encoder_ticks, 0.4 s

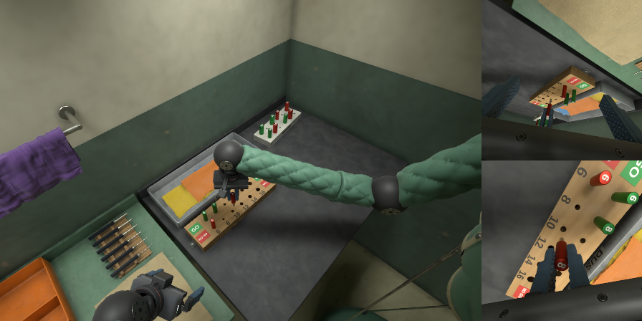R joints 23 -1 -36 90 13 -108 84, 699 92 115, 0 0 -100, 71 71 0, 16. L joints 50 80 -86 117 91 -32 -42, 568 395 186, 23 -53 -82, 92 40 -1, 110. Torso joints 938. Base. Camera 291 411 854, 51 -45 -73, -70 -71 -4
2309,2035,1636,3069,2199,816,3001,16,2618,2961,1068,3381,3087,1683,1574,110,938,0,0,2048

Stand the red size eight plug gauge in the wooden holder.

2319,1995,1608,3016,2183,846,3027,11,2618,2961,1068,3382,3086,1683,1575,110,938,0,0,2048
